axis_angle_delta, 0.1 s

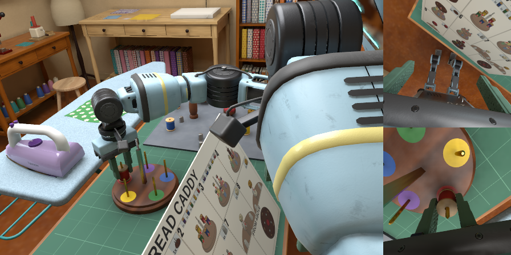R 657 -365 56, -1 0 -100, 81 59 0, 30. L 362 54 299, 0 0 -100, 0 -100 0, 110. Base. Camera 493 327 592, -5 -86 -52, -99 10 -7

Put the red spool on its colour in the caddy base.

right position: 0.0 0.0 0.0; rotation: -0.46 -0.89 0.03 0.4; gripper: 2.6
left position: 0.0 0.0 0.0
base: 0.0 0.0 0.0
